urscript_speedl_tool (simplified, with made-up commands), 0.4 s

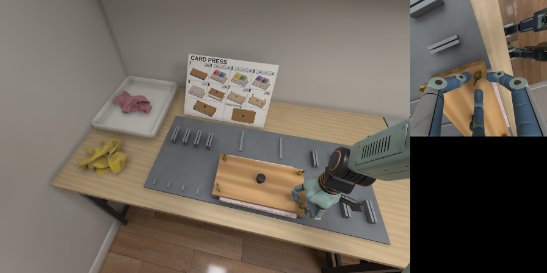R 334 633 212, 0 100 0, -89 0 -45, 34, tips 0 -25 147, 22 13 146, -22 13 146. Base. Camera 738, 0 79 61, 100 0 0

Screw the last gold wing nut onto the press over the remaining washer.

speedl(in_tool([0.000, 0.000, 0.051, 0.00, 0.00, -0.12]), a=5)
rq_move(193)
set_thumb([0.000, 0.000, 0.000])
set_index([0.000, 0.000, 0.000])
set_middle([0.000, 0.000, 0.000])
set_base([0.000, 0.000, 0.000])
